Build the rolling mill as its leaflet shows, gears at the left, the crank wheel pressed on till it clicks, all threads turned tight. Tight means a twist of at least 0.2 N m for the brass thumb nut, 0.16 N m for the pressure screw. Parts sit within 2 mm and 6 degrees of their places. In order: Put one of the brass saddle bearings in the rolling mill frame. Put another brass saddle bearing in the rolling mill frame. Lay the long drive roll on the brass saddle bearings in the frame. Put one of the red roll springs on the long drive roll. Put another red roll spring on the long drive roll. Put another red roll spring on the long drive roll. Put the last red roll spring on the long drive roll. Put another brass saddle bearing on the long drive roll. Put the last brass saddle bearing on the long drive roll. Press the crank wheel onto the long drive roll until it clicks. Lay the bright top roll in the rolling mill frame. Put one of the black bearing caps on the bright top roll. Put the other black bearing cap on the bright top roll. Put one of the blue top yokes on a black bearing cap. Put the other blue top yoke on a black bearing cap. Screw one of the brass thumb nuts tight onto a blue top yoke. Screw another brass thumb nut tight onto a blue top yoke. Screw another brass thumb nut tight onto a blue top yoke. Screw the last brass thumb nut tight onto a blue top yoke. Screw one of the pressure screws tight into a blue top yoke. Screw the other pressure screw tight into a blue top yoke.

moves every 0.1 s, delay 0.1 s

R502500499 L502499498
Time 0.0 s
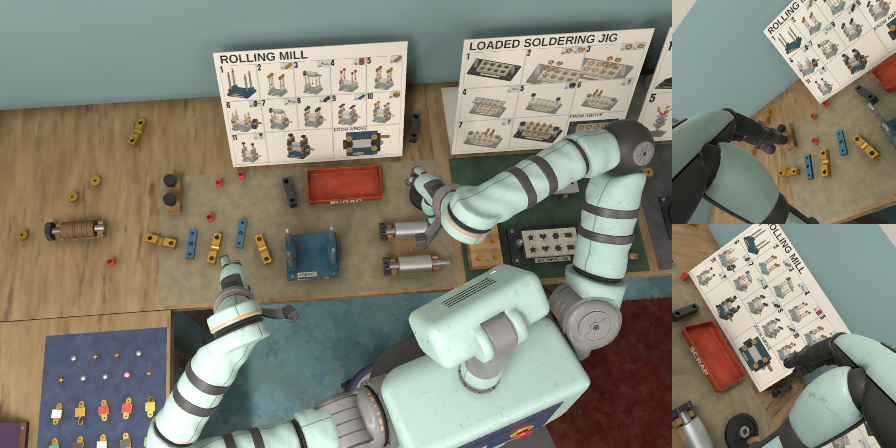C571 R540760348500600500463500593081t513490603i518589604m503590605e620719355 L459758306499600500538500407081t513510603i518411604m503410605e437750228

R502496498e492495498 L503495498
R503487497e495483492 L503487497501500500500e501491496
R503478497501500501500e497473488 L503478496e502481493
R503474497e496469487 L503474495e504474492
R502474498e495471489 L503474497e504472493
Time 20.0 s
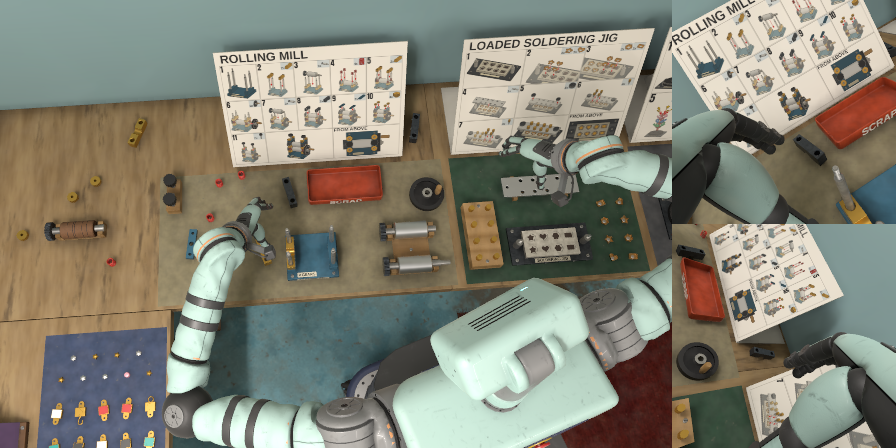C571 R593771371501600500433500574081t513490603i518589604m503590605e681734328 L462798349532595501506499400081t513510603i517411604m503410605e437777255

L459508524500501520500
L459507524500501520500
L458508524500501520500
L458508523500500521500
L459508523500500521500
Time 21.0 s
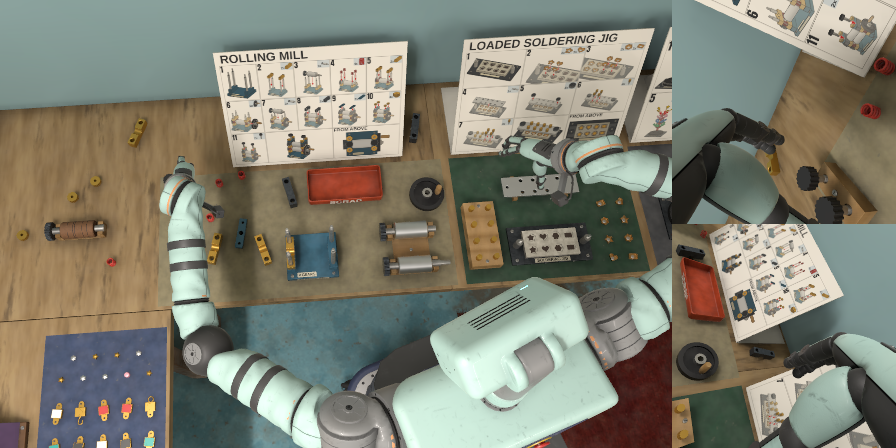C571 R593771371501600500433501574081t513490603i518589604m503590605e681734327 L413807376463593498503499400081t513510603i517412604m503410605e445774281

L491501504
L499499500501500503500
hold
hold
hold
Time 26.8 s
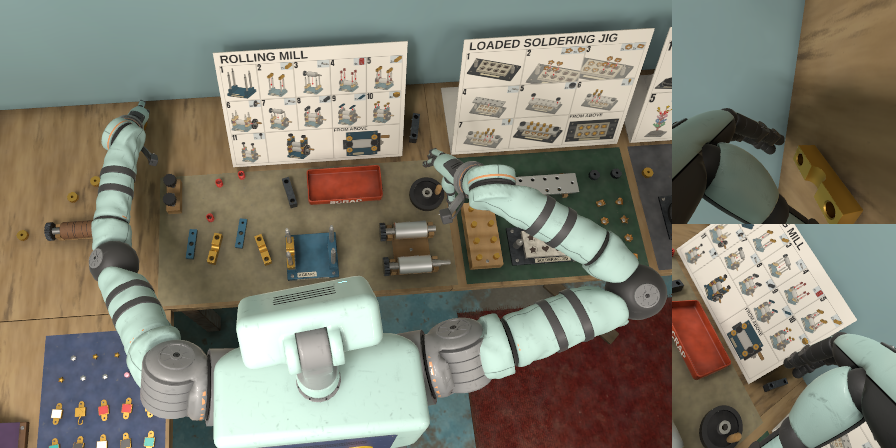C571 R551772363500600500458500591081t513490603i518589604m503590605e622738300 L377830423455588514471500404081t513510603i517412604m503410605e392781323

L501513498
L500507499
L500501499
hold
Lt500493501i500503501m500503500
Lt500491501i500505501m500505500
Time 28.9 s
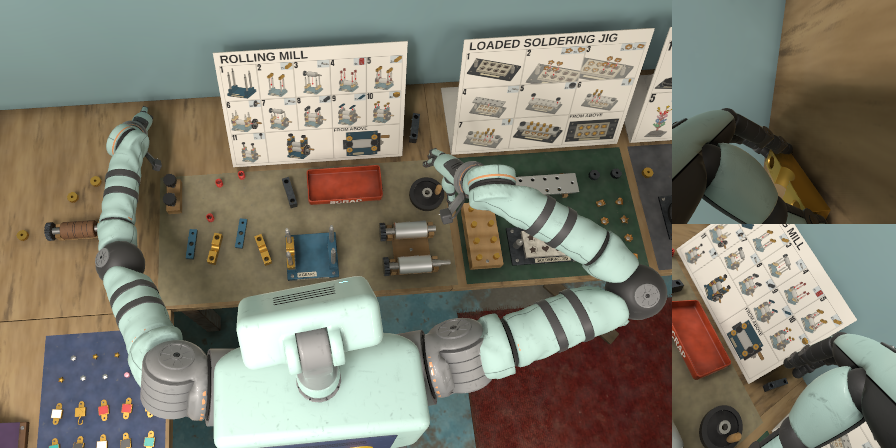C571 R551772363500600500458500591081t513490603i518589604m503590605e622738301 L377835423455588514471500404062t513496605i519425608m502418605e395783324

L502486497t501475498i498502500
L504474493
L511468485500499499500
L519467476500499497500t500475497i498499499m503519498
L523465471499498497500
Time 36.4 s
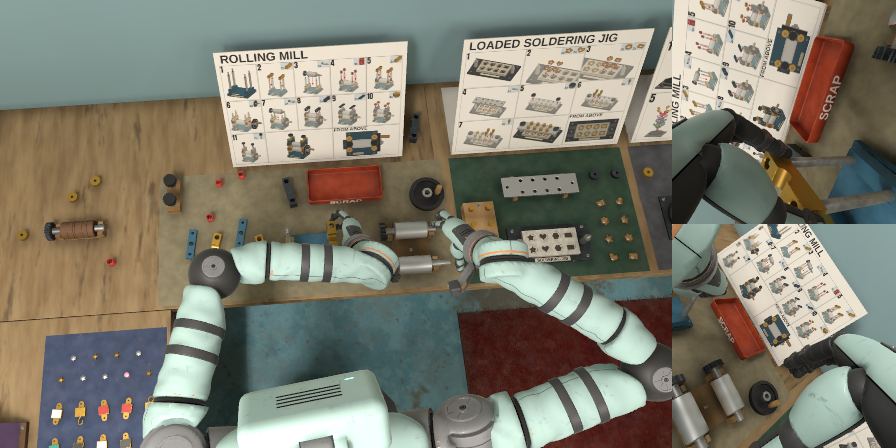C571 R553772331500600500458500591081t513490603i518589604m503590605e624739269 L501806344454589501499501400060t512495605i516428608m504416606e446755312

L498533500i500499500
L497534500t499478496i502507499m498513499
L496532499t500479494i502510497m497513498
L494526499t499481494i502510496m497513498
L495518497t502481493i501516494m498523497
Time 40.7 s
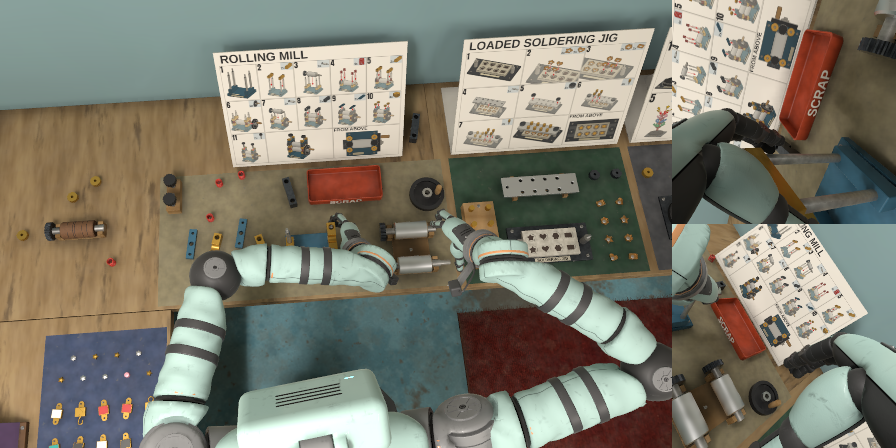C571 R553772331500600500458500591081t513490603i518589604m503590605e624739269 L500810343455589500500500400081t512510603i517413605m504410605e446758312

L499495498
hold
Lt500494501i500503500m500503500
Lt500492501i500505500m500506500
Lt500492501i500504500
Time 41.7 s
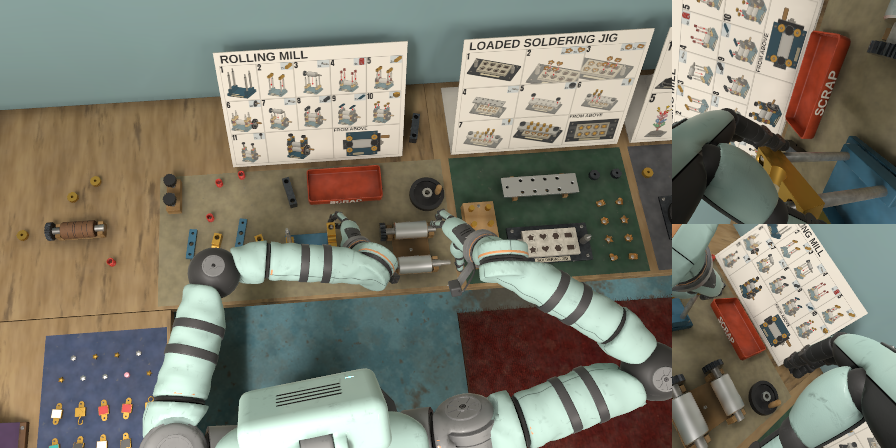C571 R553772331500600500458500591081t513490603i518589604m503590605e624738269 L500807343454589500501500400071t513499605i518420607m503411606e446755312

Lt500495500
Lt500495500
Lt500495500
Li499501500m500501500
Lt501486499i499508502m500506500
Lt501476497i499515503m500510501
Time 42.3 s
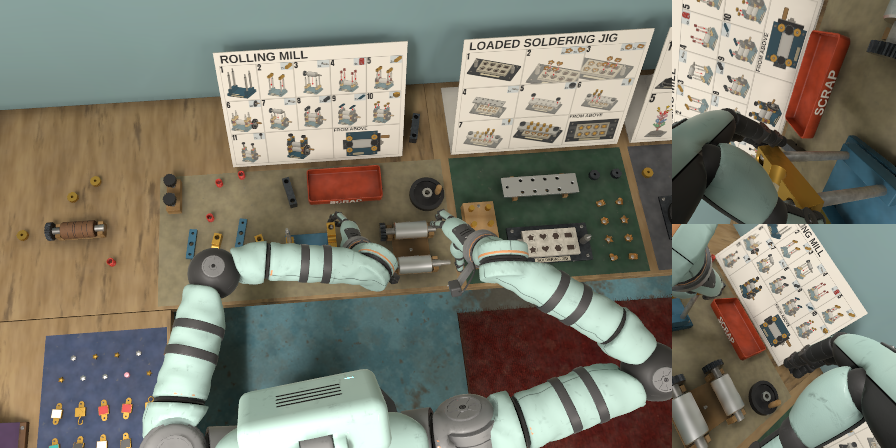C571 R553772331500600500458500591081t513490603i518589604m503590605e624739269 L500807343454589500501500400068t513493605i518415606m503410606e446755312

Lt502472495i499515502m500511501
Lt502470494m500514501
Lt502470493i499508499m501516500
Li499505499m501517500
Lm501518500
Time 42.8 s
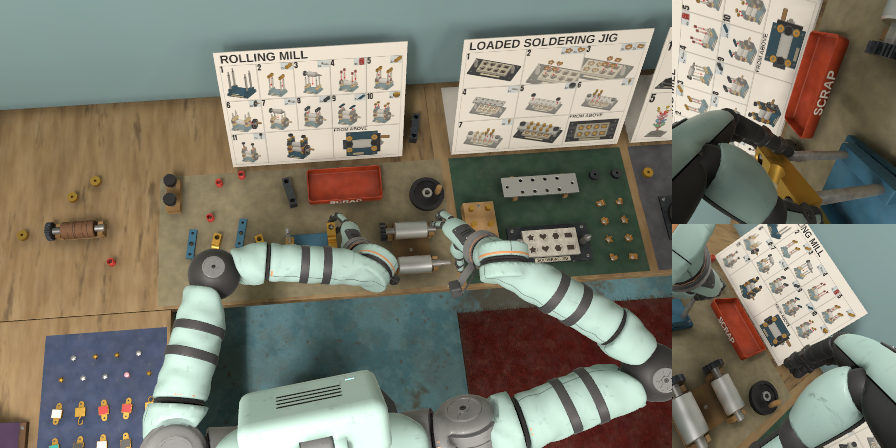C571 R553772331500600500458500591081t513490603i518589604m503590605e624739269 L500807342454589500500500400057t513490605i518429608m502411605e446755312

Lt501477496i499501500m501513501
Lt500492499m500504500
Lt500501500i500499501m500499500
Lt500501500i500499501
Lt500501500i500497501
Lt500501500i500497500
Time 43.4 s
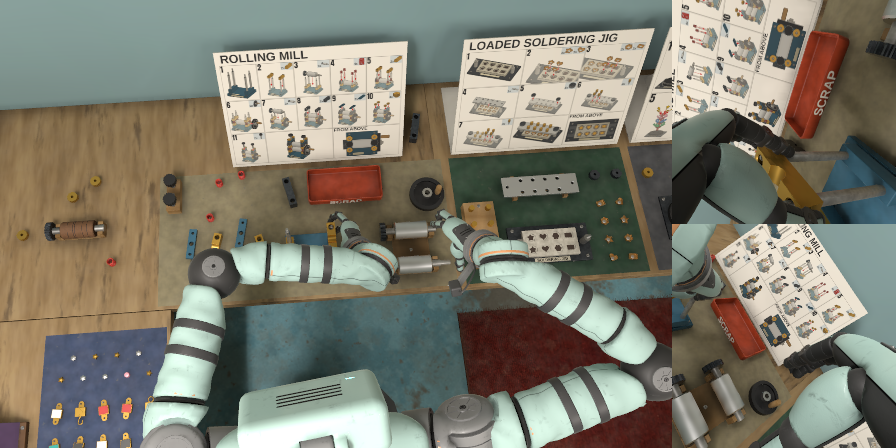C571 R553772331500600500458500591081t513490603i518589604m503590605e624739269 L500807343454589499500500400061t513493605i519429608m502410605e446755312

Lt500505499i499494499
Lt500515499i499487497m501500500
Lt500520497i498483495
Lt500513498i498481494
Lt500505499i498483494
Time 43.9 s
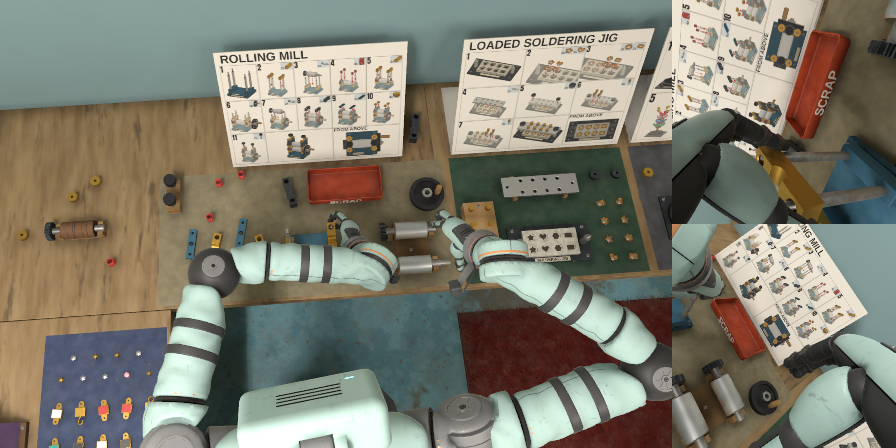C571 R553772331500600500458500591081t513490603i518589604m503590605e624739269 L500807343454589500501500400081t513509603i518417606m503410605e446755312

Li499487494
Lt500499501i500498499
Li501505502
Li501505502
hold
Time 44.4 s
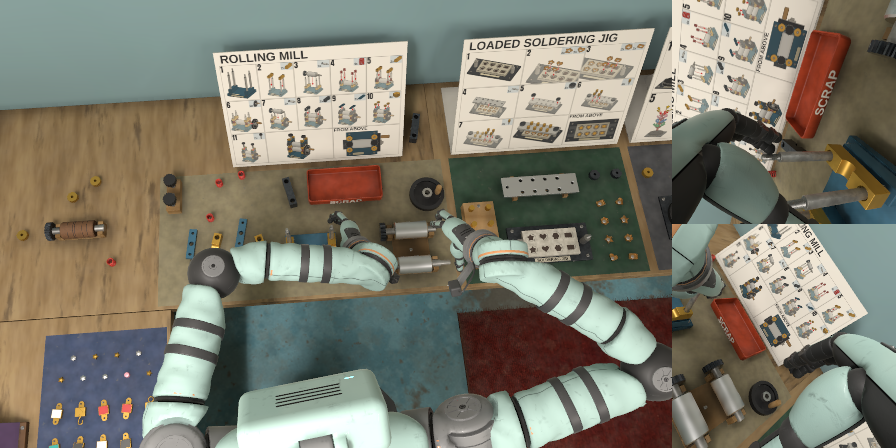C571 R553772331500600500458500591081t513490603i518589604m503590605e624739269 L500807343454589500501500400081t513511603i517410604m503410605e446755312

hold
Li500498499
L499498499m500501500
L498497501503498499500
L497496502506497499500
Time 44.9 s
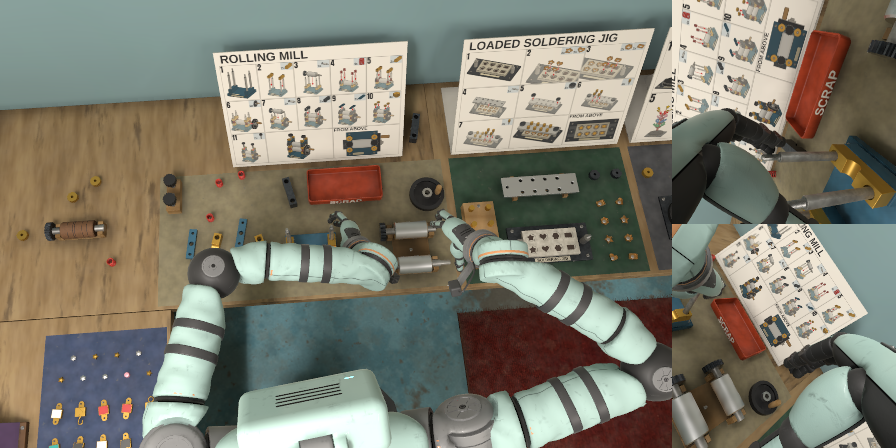C571 R553772331500600500458500591081t513490603i518589604m503590605e624739269 L500807343455589500501500400081t513510603i517414605m503410605e446755312

L497496503507497499500
L498496503507497499500
L498496502506497500500
L498497501505497500500
hold
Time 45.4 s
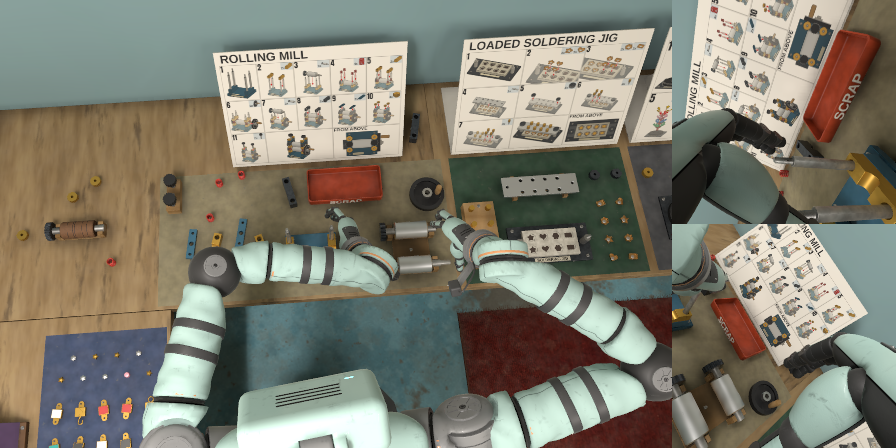C571 R553772331500600500458500591081t513490603i518589604m503590605e624739269 L499805345455589508507513401081t513510603i517414605m503411605e447753312

hold
hold
hold
R498506500500502500500t500502501i500498501m500497500 L499485498
R496513501500503500500t500508501i500492501m500492500 L498472498
R495518502500504500500t500511501i500489501m500488500 L495474498500501499500e493487501
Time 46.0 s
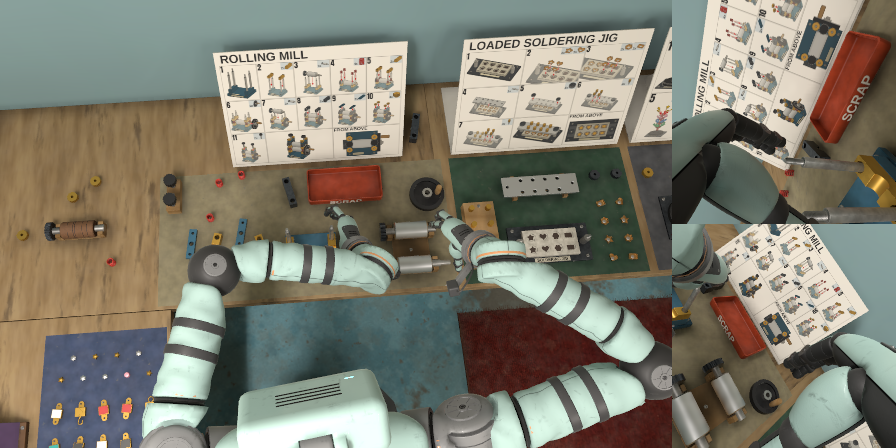C571 R553774332500600499460500592081t513491604i518588605m503588605e624739269 L499802345455589509508514401081t513510603i517414605m503411605e447751312

R495522502500505500500t500507500i500489500m500489500 L490482496499502498500e486493502
R494525503501506500500t500505500i500496500m500495500 L477488491499503496500e470495502
R494526503501506500500t500504500i500498500 L464491487498505494500e453499501
R493526503500506499500t500515501i500492501m500495500 L456491484497506492500e441504497
R493527503500507499500t500504500i500498500m500499500 L451492482496506491500e435509491
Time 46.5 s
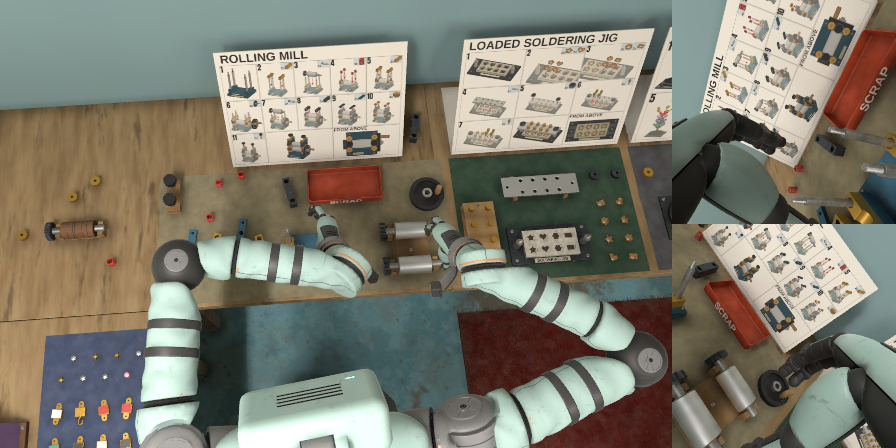C571 R551788334500600500469500595063t513502604i518576605m503577605e623748275 L487794341463592510502511401081t513510603i517414605m503411605e433745312

R494527503500507500500t500511500i500493500m500495500 L450492482497507491500e432512484
R495527503500506500500t500494499i500503499m500501500 L450492482497507491500e433514476
R495526503501506500500 L450492482496507492500e434514468
R494526503501506499500t500493500 L450492482495507492500e435513459
R494526503500506499500i500502500 L450493482495507492500
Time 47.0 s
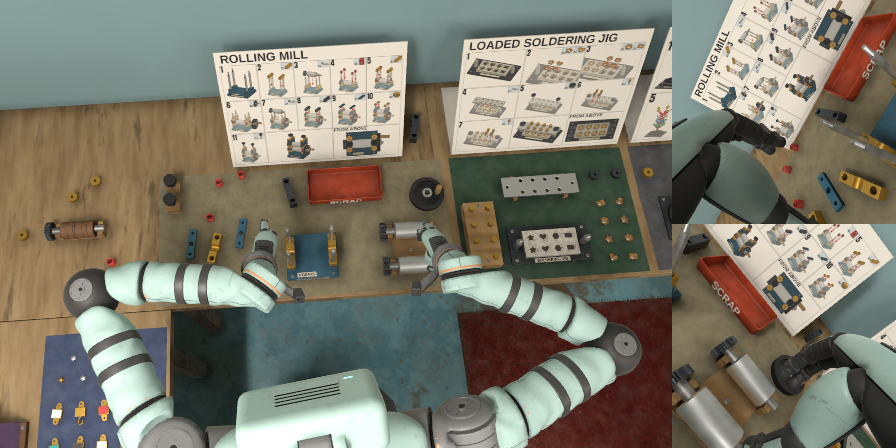C571 R548804336500600500481500598057t513505604i518574605m503575605e620762280 L461790331481598508489506401081t513510603i517414605m503411605e396751301

R495524503500506500500 L450492482495507492500
R496521502501505500500 L452492483495507492500
R497517501501504500500 L455493484495507492500
R498513501500503500500 L464494487496505494500
R498509501500503500500 L476495491498503496500
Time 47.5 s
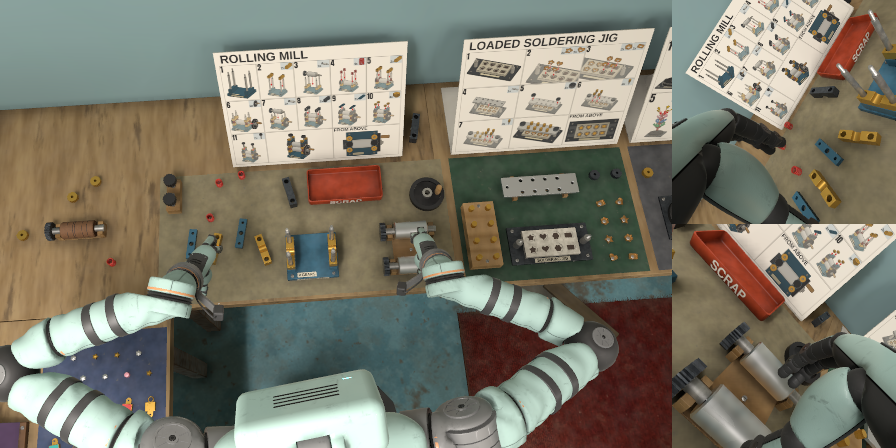C571 R545816338500600500491500600060t513503605i518575605m503575605e616773283 L436787322497600501477500403081t513510603i517414605m503411605e367751269

R499504501 L488497496499502498500
hold
hold
L500499499
hold
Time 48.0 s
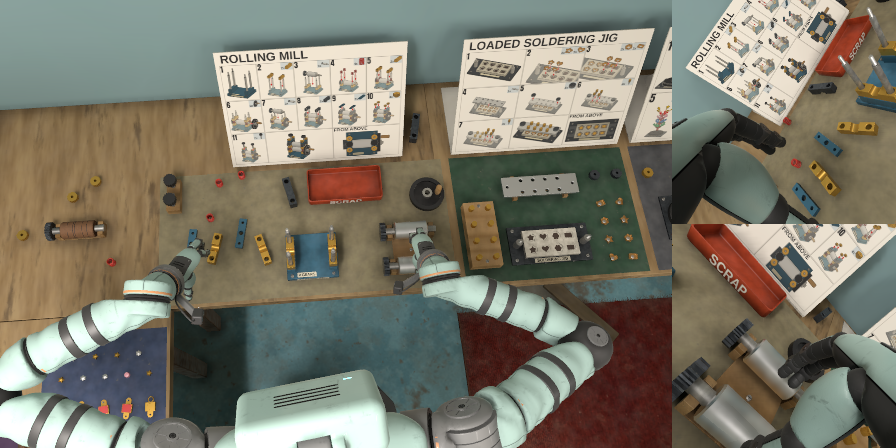C571 R545818339500600500493500600060t513503605i518575605m503575605e615776283 L432786321500600500474500403081t513510603i517414605m503411605e363746258

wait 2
R500498499
hold
R500498499
R500498499
hold
R500504498
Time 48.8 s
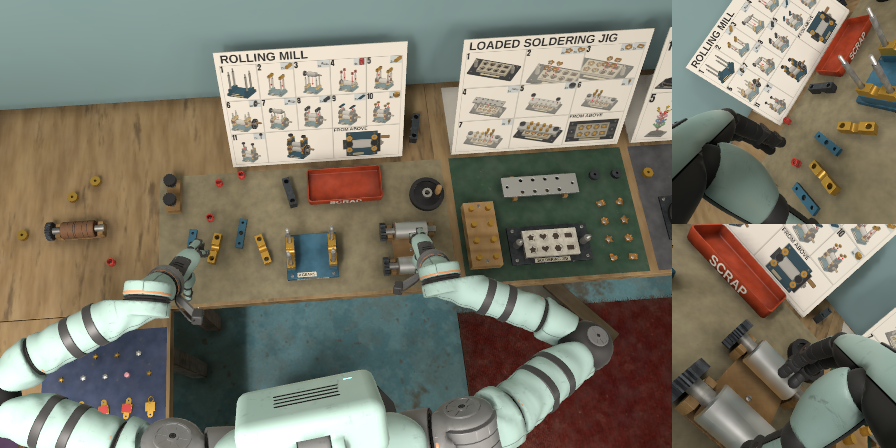C571 R545818338500600500493500600060t513503605i518575605m503575605e615775284 L432786320500600500474500403081t513510603i517414605m503411605e363746258

R499515496500499499500
R499522496
R499523498
R500521499
R500519499
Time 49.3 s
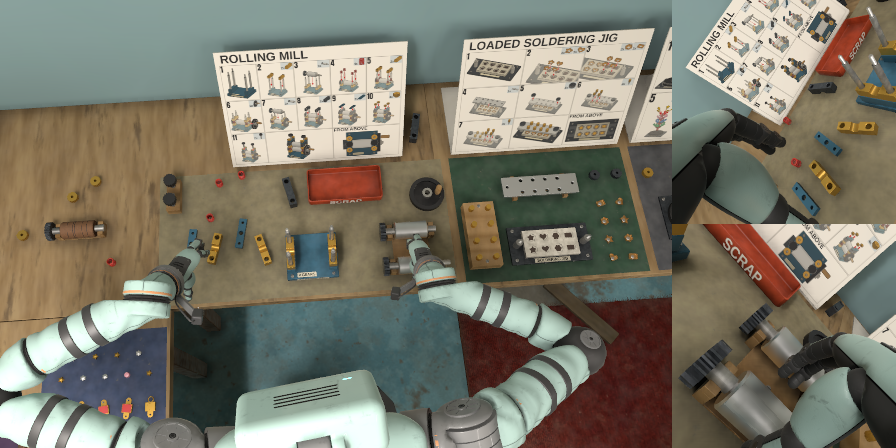C571 R544828338501600500492500600060t513503605i518575605m503575605e614781282 L432786320500600500474500403081t513510603i517414605m503411605e363746258

R500513499
hold
hold
hold
Rt500504500i500495500m500495500
hold
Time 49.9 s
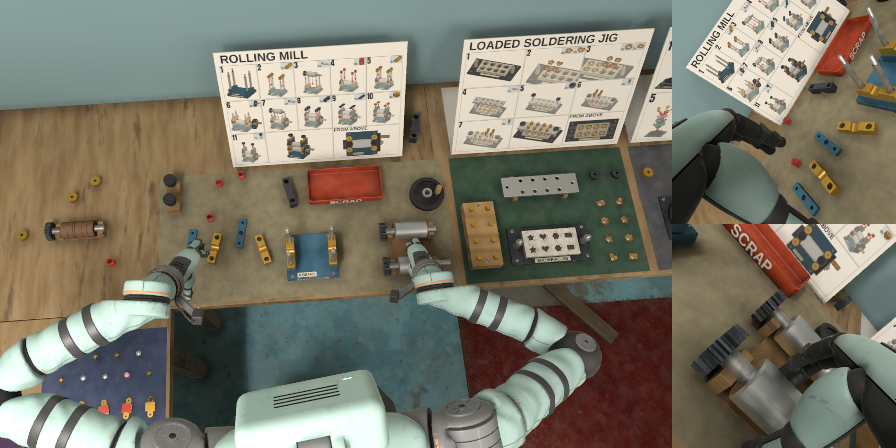C571 R544833337501600500492500600060t513503605i518575605m503575605e613784280 L432786320500600500474500403081t513510603i517414605m503411605e363746258

Ri500495500m500495500
Rt500504500i500495500m500495500
Ri500495500m500495500
Rt500504500i500495500m500495500
Rt500504500i500495500m500495500
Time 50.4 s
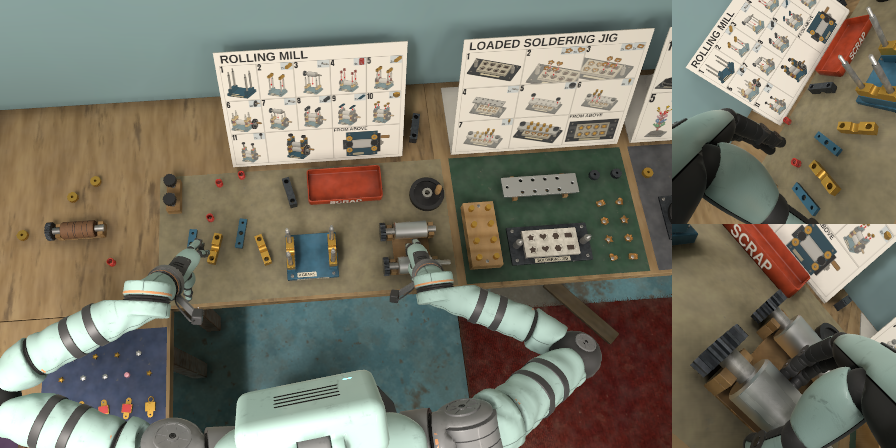C571 R544833337501600500492500600046t513509605i518567605m504567605e613784280 L432786320500600500474500403081t513510603i517414605m503411605e363746258

Rt500504500i500495500m500495500
Rt500504500i500495500m500495500
Rt500504500i501500500m500499500
R500499498t500505500i500501500
Rt500501500i500499500m500499500
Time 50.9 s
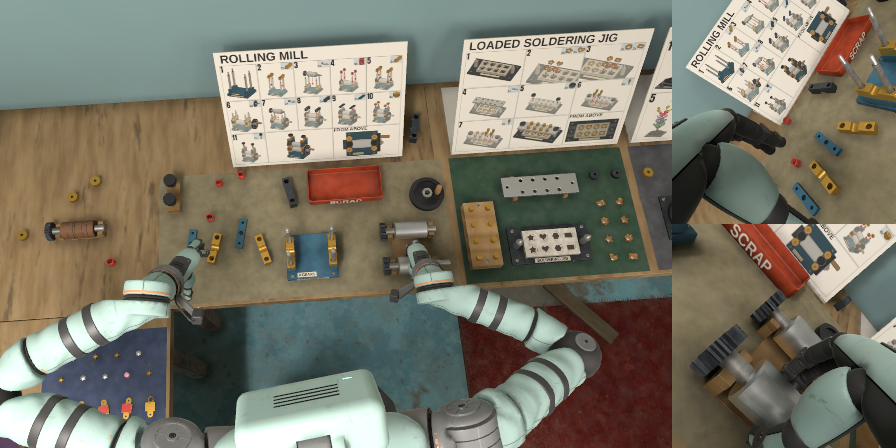C571 R544833338501600500492500600037t513514605i518563605m504563606e613784280 L432786321500600500474500403081t513510603i517414605m503411605e363746258

Rt500511498i499490498m500494498
Rt501521494i499482496m500490497
Rt503530490i499478493m500487495
hold
Ri500478493m500487496
hold
Rt503529490
hold
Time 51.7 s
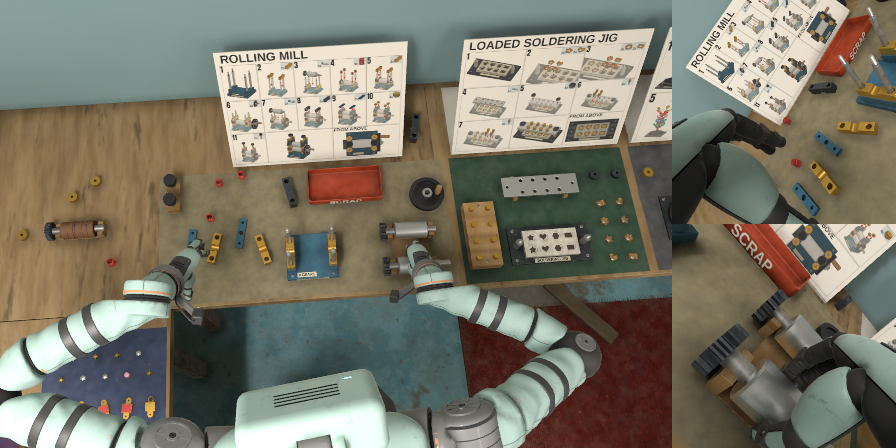C571 R544833338501600500492500600032t513517604i519561605m503562605e613784280 L432786321500600500474500403081t513510603i517414605m503411605e363746258

hold
R500488499
R500478499
R499474499
R499475498
R500482499
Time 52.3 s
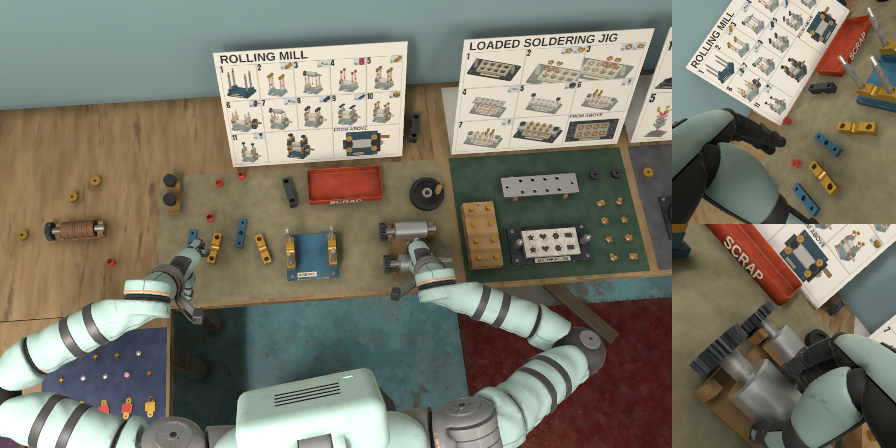C571 R544826337500600500492500600032t513517604i519561605m503562605e614781281 L432786321500600500474500403081t513510603i517414605m503411605e363746258

hold
hold
hold
hold
hold
R490483499
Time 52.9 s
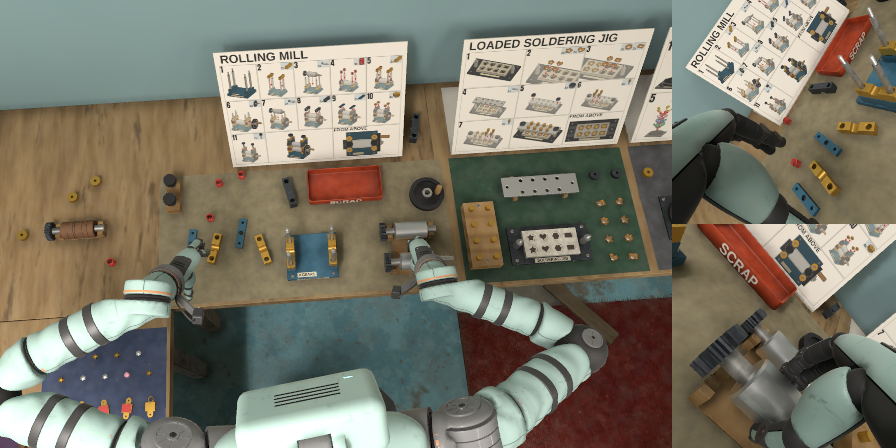C571 R544824338500600500492500600032t513517604i519561605m503562605e614780282 L432786321500600500474500403081t513510603i517414605m503411605e363746258

R480470501
R472462503
R466457503
R463455503
R464456503
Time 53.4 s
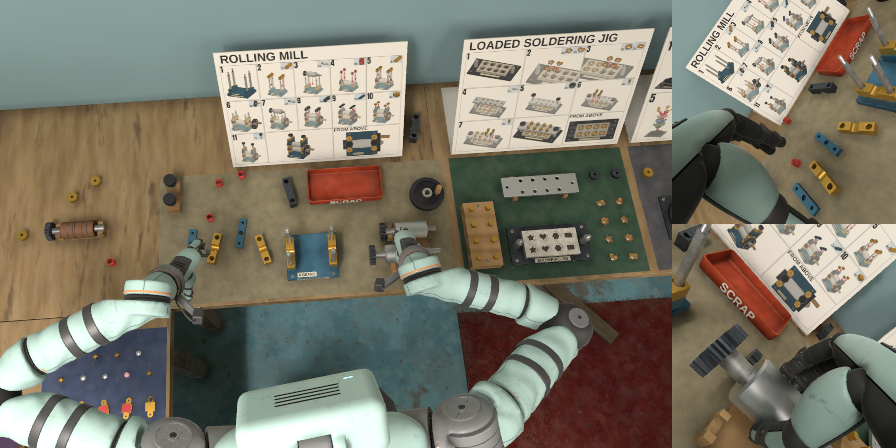C571 R533810339501600500492500600032t513516604i519561605m503561605e606777294 L432786321500600500474499403081t513510603i517414605m503411605e363746258

R466465503
R467476503
R462486503
R454492504
R449494505e449500522
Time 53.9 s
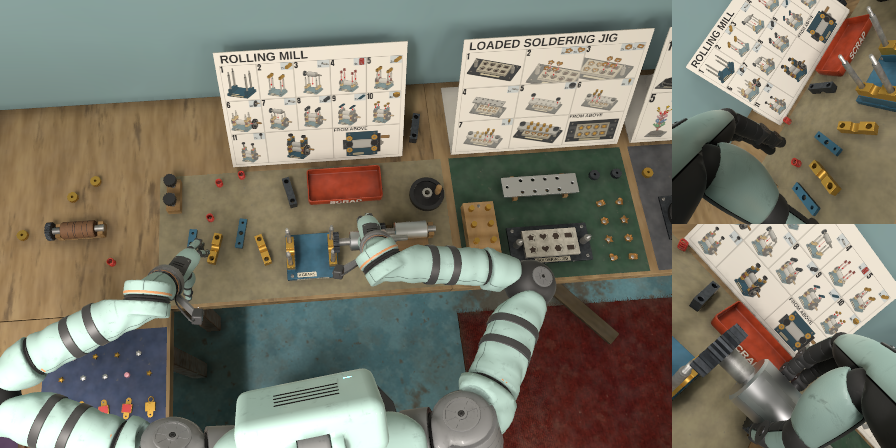C571 R513796341501600500492500600032t513516604i519561605m503561605e587768312 L432786321500600500474500403081t513510603i517414605m503411605e363746258

R448494504501501500500
R455495503
R465498502
R479508501
R492519500
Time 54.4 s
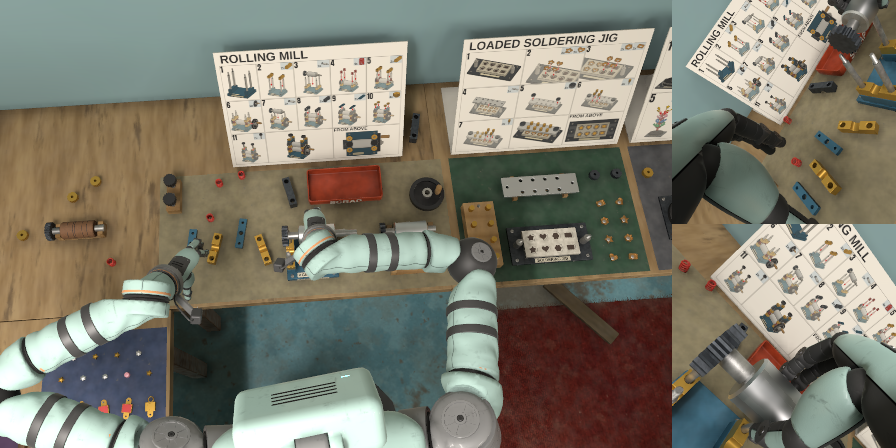C571 R487796344502600500493500600032t513516604i519561605m503561605e562766320 L431786321500600500474500403081t513510603i517414605m503411605e363746258

R499527499
R502530499e502529491
R502527499e502526491
R501521498e502517493
R501510498e502508497
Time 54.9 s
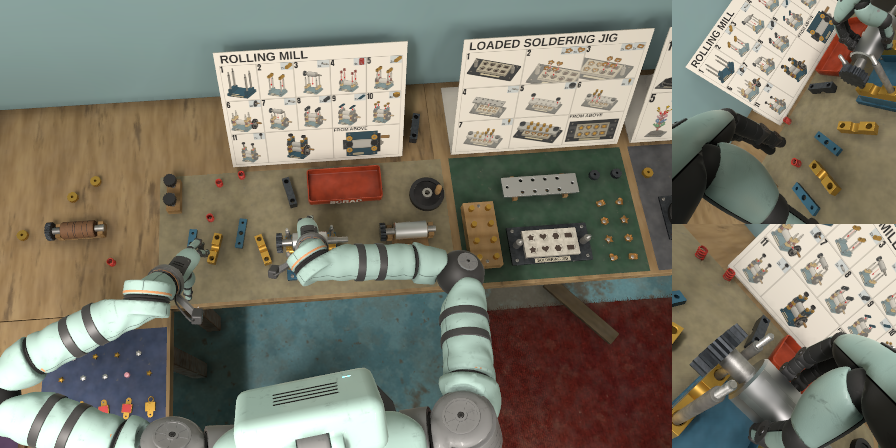C571 R485812344501600500493500600032t513516604i519561605m503561605e560779317 L432786321500600500474500403081t513510603i517414605m503411605e363746258

Re502502499
R502496499
hold
hold
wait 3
R502495499
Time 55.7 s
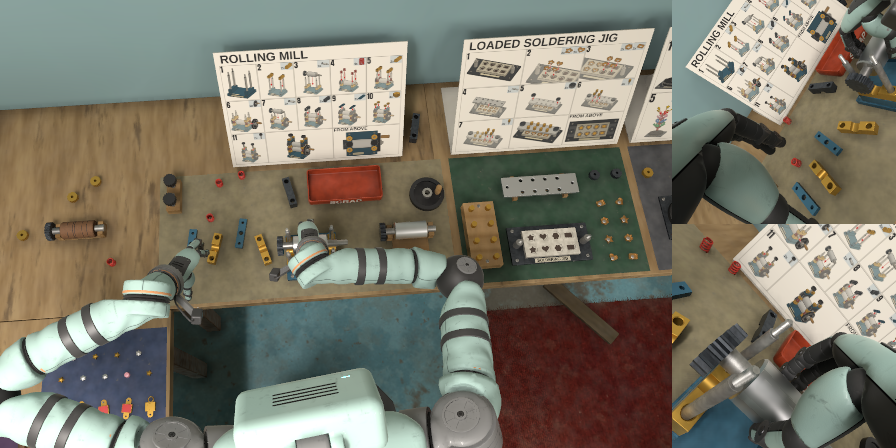C571 R485815344501600500493500600032t513516604i519561605m503561605e561781316 L431786321500600500474500403081t513510603i517414605m503411605e363746258

hold
hold
hold
R501503497500499500500
R501511496500498501500
R501513497
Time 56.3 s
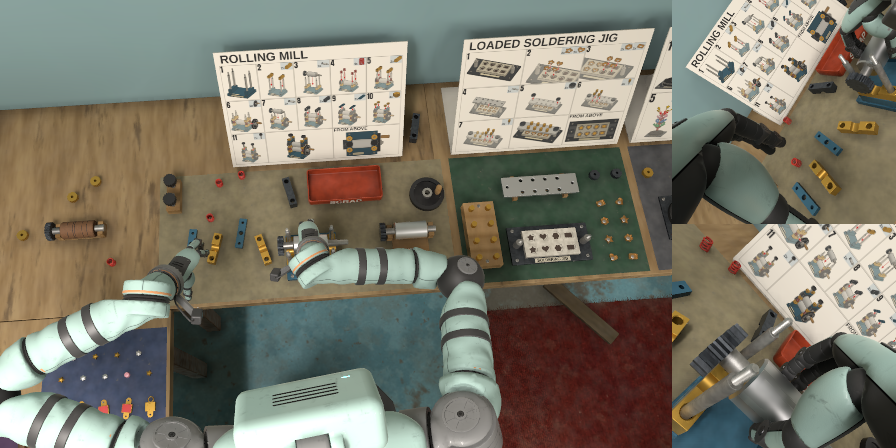C571 R485816344501600500492500600032t513516604i519561605m503561605e561781316 L431786321500600500474500403081t513510603i517414605m503411605e363746258

R501511498
R501510498
R501508498t501530490m501488497
R501503498
hold
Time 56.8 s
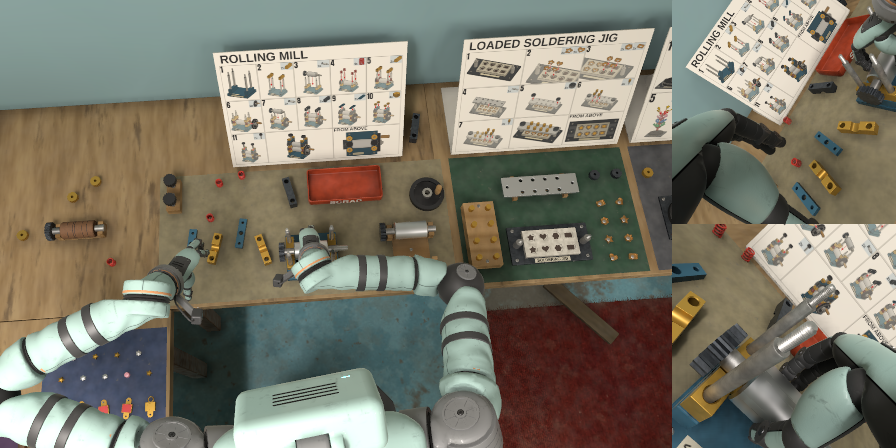C571 R485825344500600500491500600032t513516604i519561605m503561605e562786313 L431786321500600500474500403081t513510603i517414605m503411605e363746258

hold
R501499499t500516496i499489497m500494498
Rt500501500i500499500m499500500
Rt500499500i500501500m500501500
Rt500499500i500502500m500502500
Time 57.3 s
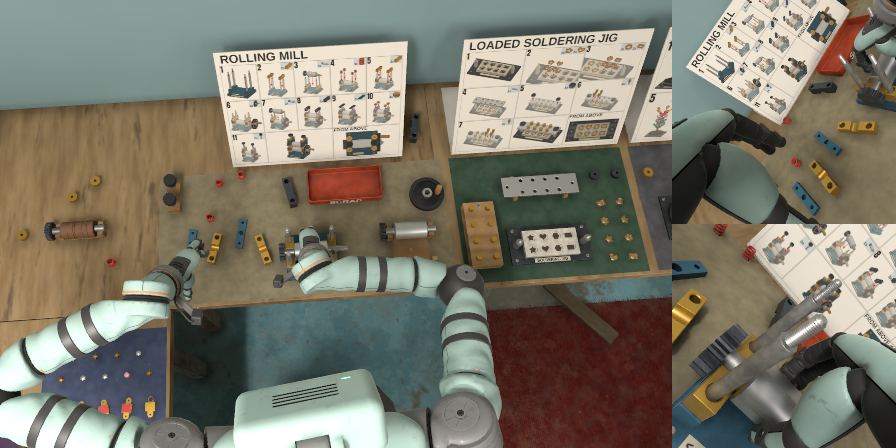C571 R485826344500600500491500600035t513515605i519562605m503562606e562786313 L431786320500600500474500403081t513510603i517414605m503411605e363746258

Rt500498500i500502500m500502500
Rt500498500i500502500m500503500
R501498499t500492500i500508500m500507500
Rm500507500
Rt500495500i499506500m500505499
Ri499502500
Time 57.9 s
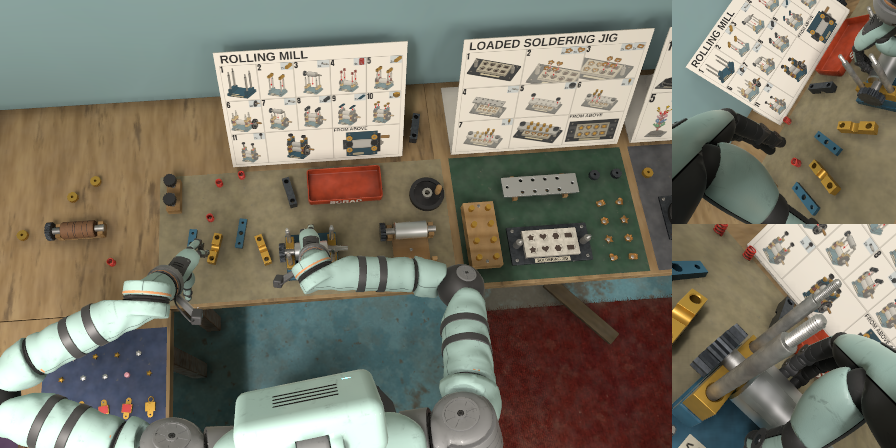C571 R485826344500600500491500600048t513508605i519570605m504569606e562786313 L431786320500600500474500403081t513510603i517414605m503411605e363746258

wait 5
R501498499
hold
hold
R501481499
R501464499e498481509
R501453499
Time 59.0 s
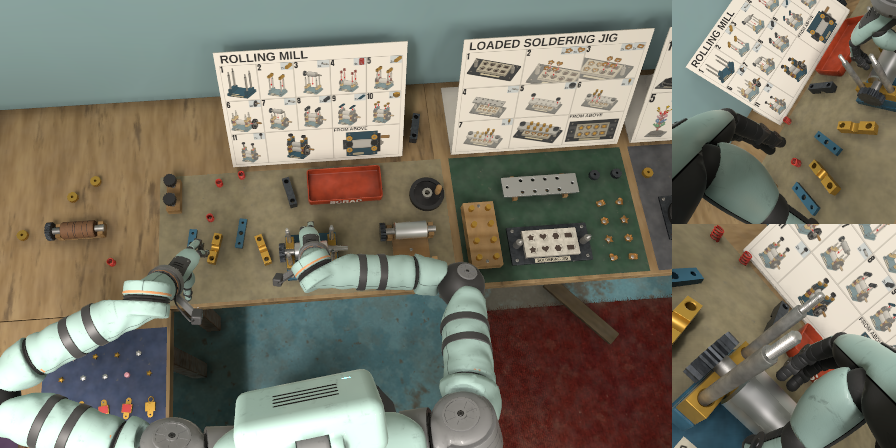C571 R485820344500600500491500600052t513507605i518572605m504571605e562785314 L431786321500600500474500403081t513510603i517414605m503411605e363746258

R501449499
R502454499
R506463502500500499500t500497500i500503500m500503500
R516478508500501498500t500492500i500509500m500509500
R527491513500502498500t500487500i500514500m500514500
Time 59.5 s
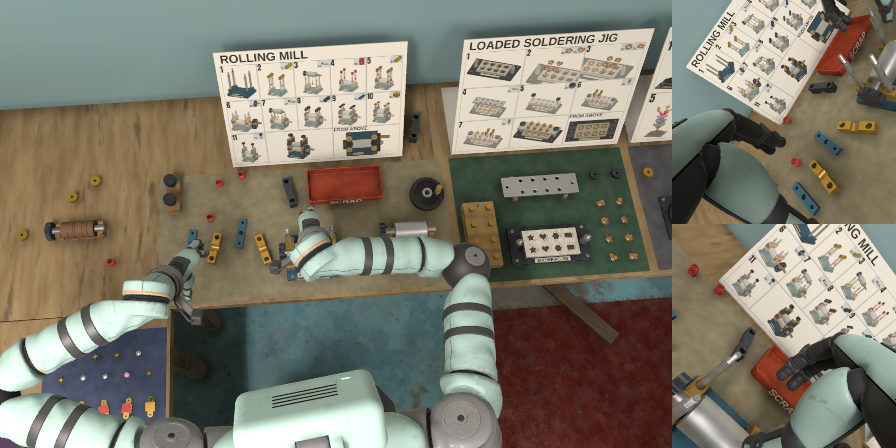C571 R487798345501600500491500600055t513505605i518573605m504573605e562771319 L431786320500600500474500403081t513510603i517414605m503411605e363746258

R537498519500502497500t500485498i500512499m500515500
R544501524500502496500t500490498i500509498
R546507525500502496500
R546512525501502496500e529513487
R545516524501502496500
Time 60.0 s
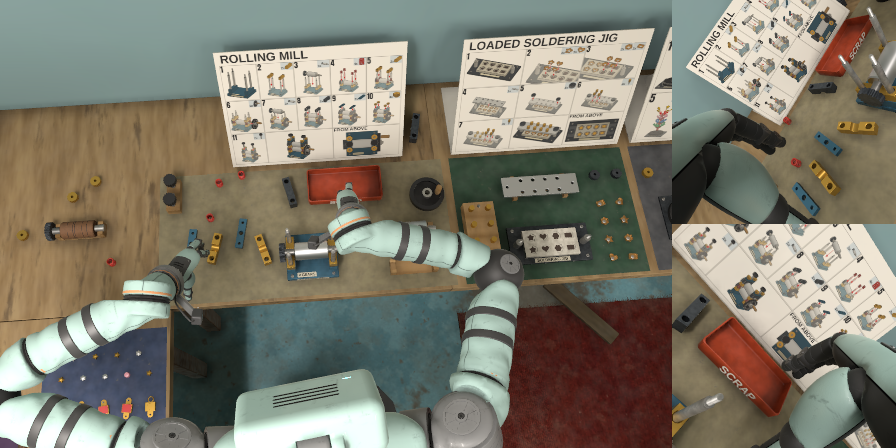C571 R509799357507600500495500600081t513490603i518586605m503589605e576770316 L432786320500600500474500403081t513510603i517414605m503411605e363746258

R545519523500502496500
R544519523500502496500
R544519523501502496500
R544519523501502497500
R544519523501502497500
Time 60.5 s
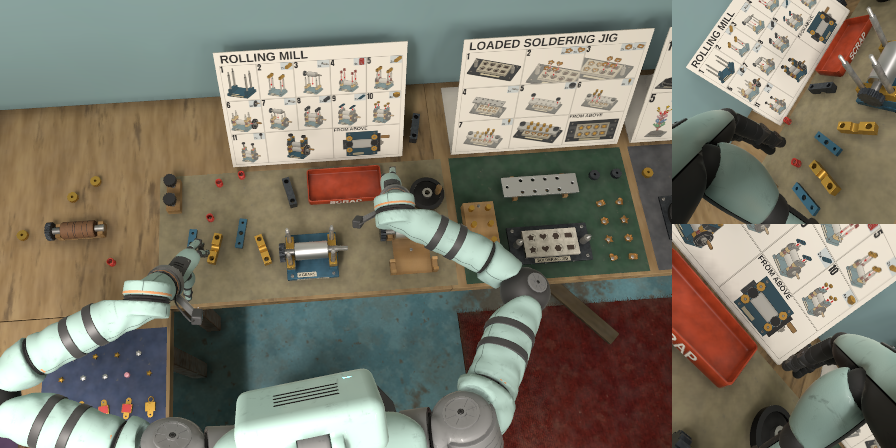C571 R533811371514599500499500600081t513490603i518586605m503589605e589775309 L432786320500600500474500403081t513510603i517414605m503411605e363746258

R542519523501502496500
R539518522500502496500
R532514517
R522509511501501498500
R511503505
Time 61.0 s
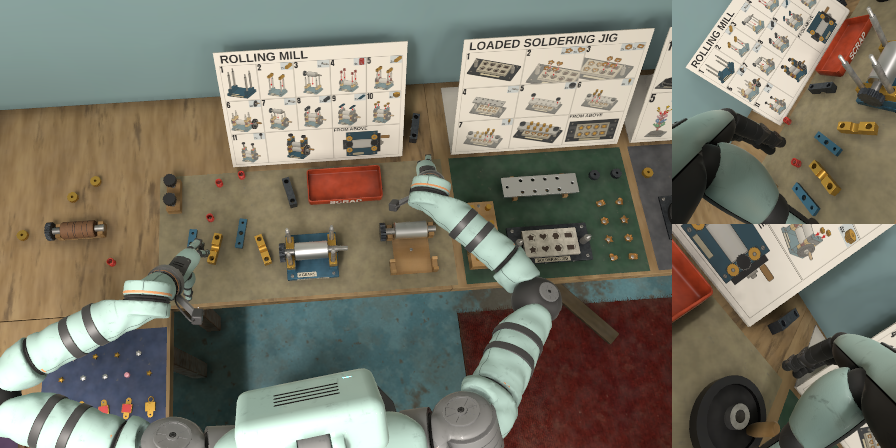C571 R554821383520598499502501600081t513490603i518586605m503589605e595777304 L432786321500600500474500403081t513510603i517414605m503411605e363746258

Ri500503499
R500498499
hold
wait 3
R499499499
hold
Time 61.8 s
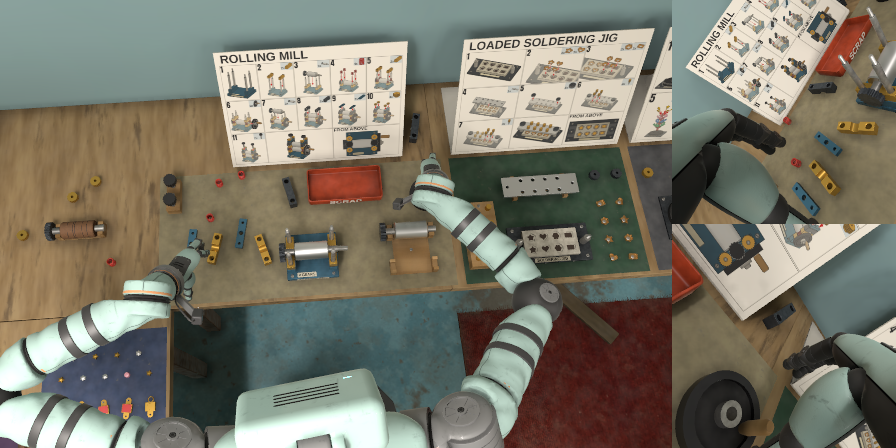C571 R555821384521598500502500600081t513490603i518588605m503589605e595777304 L432786321500600500474500403081t513510603i517414605m503411605e363746258

hold
hold
hold
Li501497499
Li502497499m501500500
hold
Li502497499m502499500
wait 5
L502504511500501500500t500497501i500503500m500504500
L504510525500503500500t500491501i500509500m500510500
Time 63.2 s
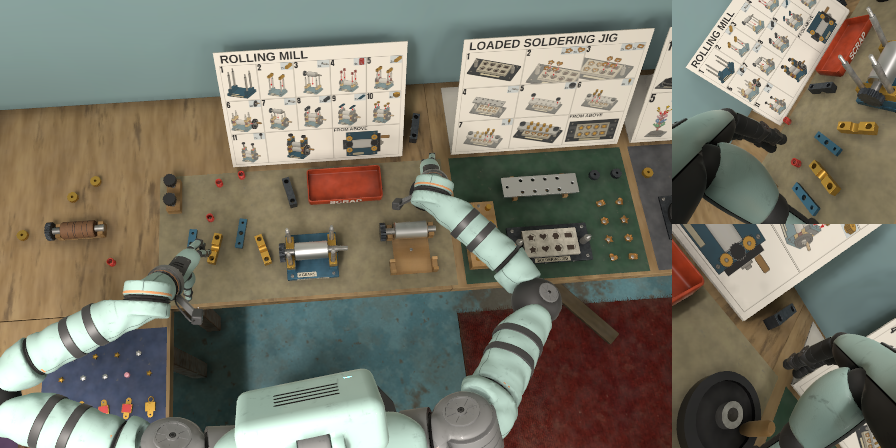C571 R555821384521598500502500600081t513490603i518588605m503589605e595777304 L432786320500600500474500403081t513510603i520413605m505410605e363746258

L506515534500505500500t500489501i500510500m500512500
L506518540500506500500t500488500i500507499m500512500
L506518541501506500500t500489500i500508499m500512500
L507518541501506500500t500489500i500511500m500512500
L507518541501506500500t500487500i500512500m500512500
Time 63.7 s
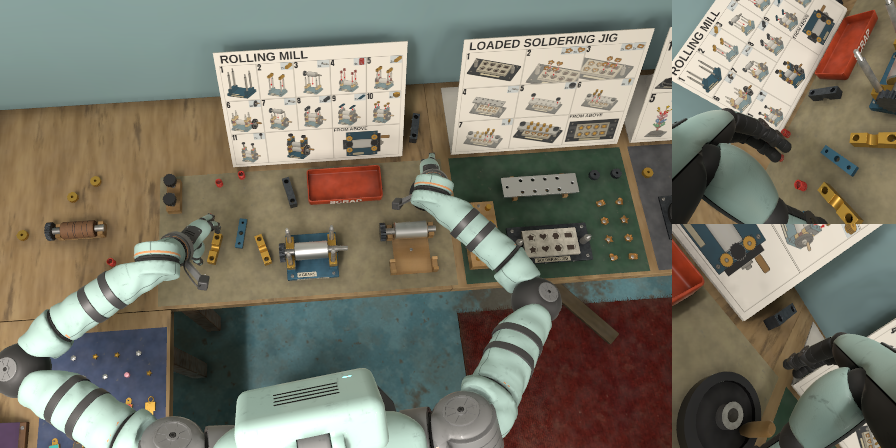C571 R555822384521598500502500600081t513490603i518588605m503589605e595777304 L434795340500600499466499406058t513496605i520425605m505425605e369760272

L507518542502506500500t500497500i500501500m500501500
L507518542502506500500t501488498i500504499m500504499
L506518542501506500500t500498500i500504500m500504500
L506518542501506500500t500497500m500505500
L507518542502506500500t500496500i500503500
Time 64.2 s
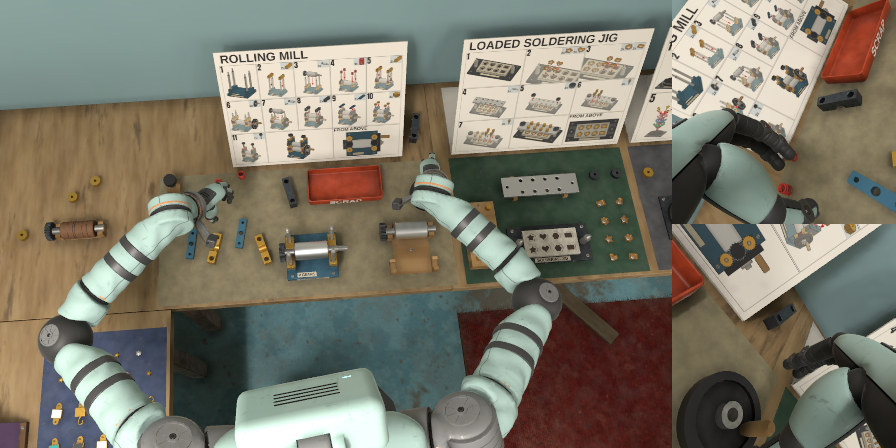C571 R555821384521598500502500600081t513490603i518588605m503589605e595777304 L438806363500600498455499411034t513483604i520436605m505436605e381770286

L507518541502506500500t501484496i500507498m500507498
L506517542502505501500t500498500i500502500m500501500
L505517540502505501500t499504501i500499501m500499501
L506515536501505500500t499509502m500497501
L505512528501504500500
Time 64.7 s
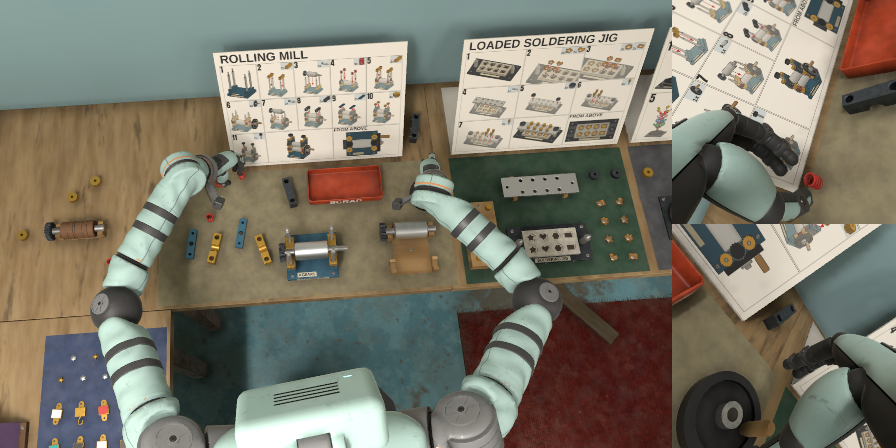C571 R555821384521598500502500600081t513490603i518588605m503589605e595777304 L441816387500600498445499416025t513478604i520440605m505440605e401775300

L503508519502502501500
L501503509502501501500
hold
hold
hold
